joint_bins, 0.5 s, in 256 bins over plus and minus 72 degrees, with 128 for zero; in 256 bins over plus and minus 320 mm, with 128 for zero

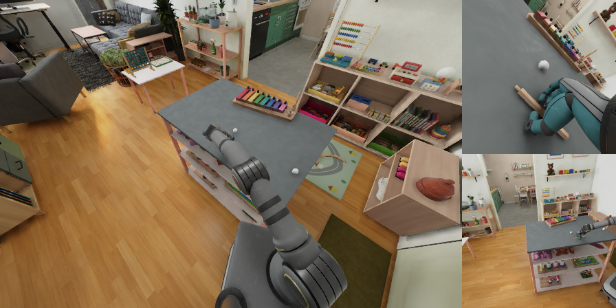R joints -47 68 -9 46 -32 57 87, 563 343 -2, 0 0 -100, 89 -45 0, 13, tips 14 21 91, 14 58 92, 5 36 62. Torso joints 515. Base. Head 15 52. Camera 12 179 660, 59 16 -79, 26 -97 0

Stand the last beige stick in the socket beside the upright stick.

128 128 128 128 128 128 128 20 128 130 128 128 125 128 128 128 128 128 128 128 128 128 128
